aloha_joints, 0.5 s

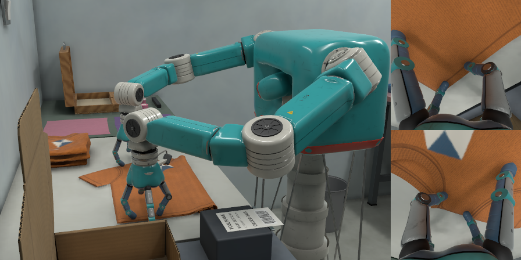R joints 76 26 -71 68 78 -83 52, 537 -92 13, 0 1 -100, 100 7 0, 45, tips 0 -29 123, 92 0 112, 0 29 123, -94 0 111. L joints 58 45 -53 85 -111 92 -130, 519 250 14, 1 1 -100, -100 -6 -1, 45, tips 0 29 123, 96 0 108, 0 -29 123, -96 0 108. Torso joints 385. Base. Camera 573 1163 484, -18 -94 -28, -98 18 0
[1.020, 0.778, -0.921, 1.484, -1.935, 1.612, -2.275, 0.36, 0.000, 0.029, 0.123, 0.096, 0.000, 0.108, 0.000, -0.029, 0.123, -0.096, 0.000, 0.108, 1.326, 0.446, -1.241, 1.181, 1.368, -1.456, 0.905, 0.36, 0.000, -0.029, 0.123, 0.092, 0.000, 0.112, 0.000, 0.029, 0.123, -0.094, 0.000, 0.111, 0.385, 0.000, 0.000, 0.000]

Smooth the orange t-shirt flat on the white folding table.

[1.019, 0.776, -0.923, 1.479, -1.935, 1.611, -2.277, 0.27, 0.000, 0.023, 0.123, 0.097, 0.000, 0.108, 0.000, -0.023, 0.123, -0.096, 0.000, 0.108, 1.323, 0.443, -1.243, 1.175, 1.367, -1.453, 0.903, 0.25, 0.000, -0.021, 0.123, 0.096, 0.000, 0.108, 0.000, 0.023, 0.123, -0.097, 0.000, 0.109, 0.385, 0.000, 0.000, 0.000]
